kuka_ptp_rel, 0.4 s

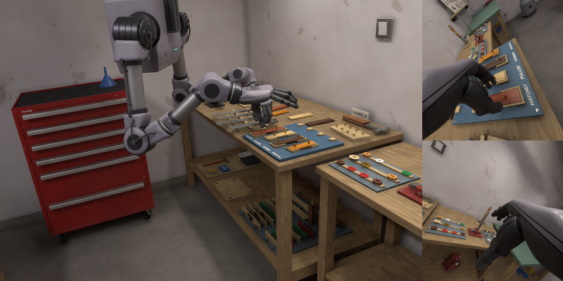R joints -5 12 136 18 -59 2, 493 -250 276, 53 18 -83, 82 13 56, 96, tips 15 -12 123, 26 105 124, 5 106 125, -16 106 122, -40 102 103. L joints -10 15 124 34 -79 -28, 392 251 86, 0 -1 -100, -78 63 -1, 42, tips 15 -18 125, 23 -76 126, 5 -75 126, -11 -40 66, -27 -38 59. Torso joints 600. Base. Camera 544 -1294 606, -23 90 -36, 97 22 -8

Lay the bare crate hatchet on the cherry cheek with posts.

R: PTP_REL {A1 -0.01, A2 0.06, A3 0.00, A4 0.01, A5 0.02, A6 0.04}
L: PTP_REL {A1 0.00, A2 -0.05, A3 0.00, A4 -0.03, A5 -0.01, A6 -0.02}
L: GRIP(42.5)
SET_base({forward -37.3, left 4.2, turn_left 4.22})
